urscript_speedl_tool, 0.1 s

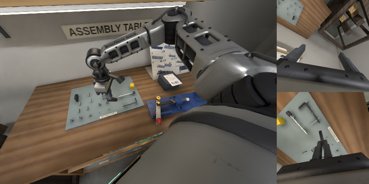R -151 374 307, 0 100 0, -3 0 -100, 8. L -480 -102 -27, -40 88 25, -65 -8 -76, 110. Base. Head -39 48. Camera 1338, 0 74 67, 100 0 0

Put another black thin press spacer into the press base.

speedl(in_tool([0.138, -0.032, 0.000, 0.00, 0.00, 1.14]), a=5) # right
rq_move(255) # right
speedl(in_tool([0.000, 0.000, 0.000, 0.00, 0.00, 0.00]), a=5) # left
rq_move(0) # left
set_base([0.000, 0.000, 0.00])
set_head([0.00, 0.00])
